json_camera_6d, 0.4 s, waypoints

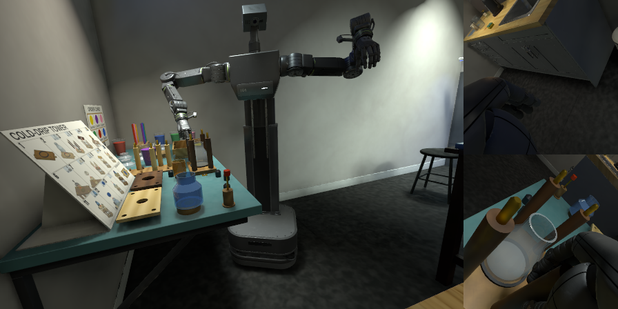R -212 -58 1041, 8 97 22, 36 18 -92, 16, tips 12 24 104, 21 51 105, 5 53 105, -9 36 47, -18 35 43. L 503 -335 809, 7 97 24, 22 -25 94, 81, tips 13 10 103, 18 -89 104, 3 -90 105, -11 -90 102, -24 -88 86. Base. Camera 1032, -7 -97 -24
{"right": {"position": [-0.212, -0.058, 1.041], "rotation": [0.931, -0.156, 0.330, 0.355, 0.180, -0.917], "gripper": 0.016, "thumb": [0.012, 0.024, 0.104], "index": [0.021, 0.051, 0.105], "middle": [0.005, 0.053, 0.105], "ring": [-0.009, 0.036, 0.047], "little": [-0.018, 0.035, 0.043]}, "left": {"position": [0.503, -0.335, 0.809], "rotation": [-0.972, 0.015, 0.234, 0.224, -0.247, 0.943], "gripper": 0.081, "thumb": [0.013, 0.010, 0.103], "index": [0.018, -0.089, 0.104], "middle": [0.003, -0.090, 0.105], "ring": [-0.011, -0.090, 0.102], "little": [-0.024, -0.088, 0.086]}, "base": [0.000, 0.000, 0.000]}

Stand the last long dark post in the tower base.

{"right": {"position": [-0.211, -0.038, 1.047], "rotation": [0.931, -0.159, 0.330, 0.356, 0.185, -0.916], "gripper": 0.001, "thumb": [0.015, 0.048, 0.095], "index": [0.018, 0.040, 0.101], "middle": [0.005, 0.043, 0.101], "ring": [-0.008, 0.034, 0.048], "little": [-0.017, 0.033, 0.044]}, "left": {"position": [0.502, -0.335, 0.809], "rotation": [-0.972, 0.016, 0.235, 0.224, -0.248, 0.943], "gripper": 0.081, "thumb": [0.013, 0.010, 0.103], "index": [0.018, -0.089, 0.104], "middle": [0.003, -0.090, 0.105], "ring": [-0.011, -0.090, 0.102], "little": [-0.024, -0.088, 0.086]}, "base": [0.000, 0.000, 0.000]}
